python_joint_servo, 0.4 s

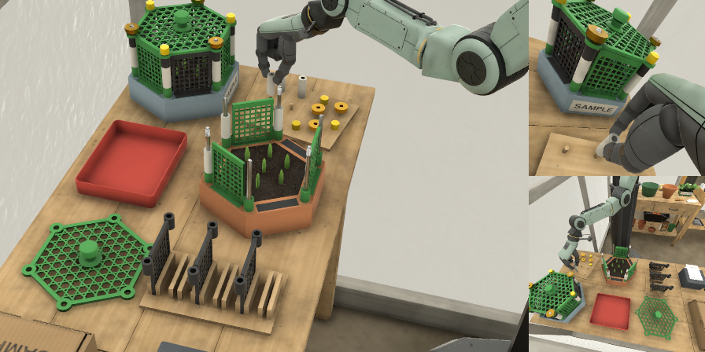R joints 77 25 64 12 -50 -9, 286 -651 87, 12 -2 -99, 32 -94 6, 2, tips 19 40 149, 21 70 150, 8 52 83, -13 49 73. Torso joints 785. Camera 939 583 1038, -35 -66 -67, -90 44 3
arm.servo_j([1.351, 0.442, 1.113, 0.209, -0.866, -0.158])
arm.gripper.move(0.002)
arm.move_thumb(0.019, 0.040, 0.149)
arm.move_index(0.021, 0.070, 0.150)
arm.move_middle(0.008, 0.052, 0.083)
arm.move_ring(-0.013, 0.049, 0.073)
torso.move(0.785)

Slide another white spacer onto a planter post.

arm.servo_j([1.329, 0.391, 1.466, 0.313, -1.219, -0.308])
arm.gripper.move(0.000)
arm.move_thumb(0.020, 0.054, 0.145)
arm.move_index(0.023, 0.057, 0.146)
arm.move_middle(0.008, 0.052, 0.077)
arm.move_ring(-0.013, 0.050, 0.068)
